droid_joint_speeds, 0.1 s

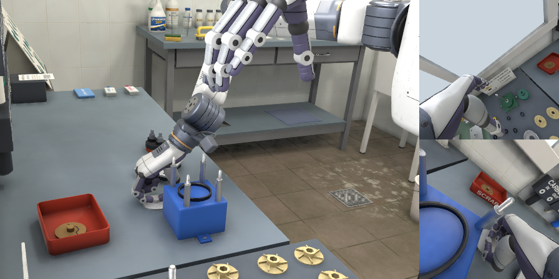R joints 88 54 -123 103 -146 45 -93, 565 -285 0, 0 0 -100, 100 -8 0, 2, tips 18 33 106, 19 58 107, 7 44 70, -10 40 62, -21 39 56. L joints 103 35 -73 101 71 -96 62, 572 116 391, 0 0 -100, -100 0 0, 96, tips 15 12 123, 21 -106 124, 4 -106 125, -13 -107 122, -28 -104 102. Torso joints 742. Base. Camera 819 528 505, -39 -84 -38, -92 39 6

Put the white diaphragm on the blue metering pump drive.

[0.25, 0.12, 0.02, 0.21, 0.25, 0.14, -0.21, 1.00, 0.000, 0.000, 0.000, 0.002, -0.014, 0.002, 0.000, 0.000, -0.017, 0.001, 0.000, -0.017, 0.000, 0.000, 0.000, 0.00, 0.00, 0.00, 0.01, 0.00, 0.00, 0.01, 0.00, 0.000, 0.000, 0.000, 0.000, 0.000, 0.000, 0.000, 0.000, 0.000, 0.000, 0.000, 0.000, 0.000, 0.000, 0.000, 0.000, 0.000, 0.000, 0.00]
